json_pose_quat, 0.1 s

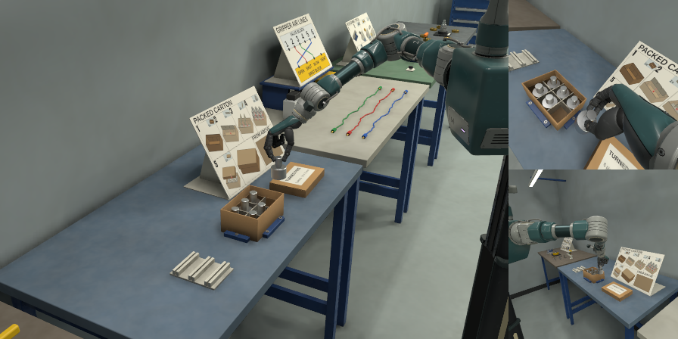R 516 -332 170, 4 29 -96, 99 -14 0, 16, tips 15 32 124, 24 63 126, 6 62 125, -10 43 56, -22 42 51. Base. Camera 635 1235 878, -2 -90 -43, -100 2 0
{"arm": {"position": [0.516, -0.332, 0.170], "rotation": [0.097, -0.746, -0.649, -0.112], "gripper": 0.016, "thumb": [0.015, 0.032, 0.124], "index": [0.024, 0.063, 0.126], "middle": [0.006, 0.062, 0.125], "ring": [-0.010, 0.043, 0.056], "little": [-0.022, 0.042, 0.051]}, "base": [0.000, 0.000, 0.000]}

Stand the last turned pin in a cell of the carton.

{"arm": {"position": [0.526, -0.305, 0.174], "rotation": [0.107, -0.692, -0.706, -0.110], "gripper": 0.001, "thumb": [0.017, 0.050, 0.118], "index": [0.022, 0.052, 0.122], "middle": [0.006, 0.054, 0.122], "little": [-0.021, 0.041, 0.052]}}
